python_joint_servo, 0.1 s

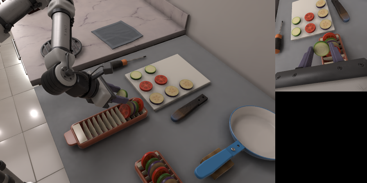R joints -5 108 96 142 125 94 -119, 519 -334 86, 68 -27 -68, -37 -93 0, 45. Torso joints 634. Base. Camera 186 -634 593, 55 38 -74, 60 -80 3
arm.servo_j([-0.085, 1.888, 1.670, 2.477, 2.187, 1.645, -2.072])
arm.gripper.move(0.045)
torso.move(0.634)
base.move(0.000, 0.000, 0.000)

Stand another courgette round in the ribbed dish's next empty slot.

arm.servo_j([0.060, 1.885, 1.772, 2.466, 2.303, 1.749, -2.189])
arm.gripper.move(0.044)
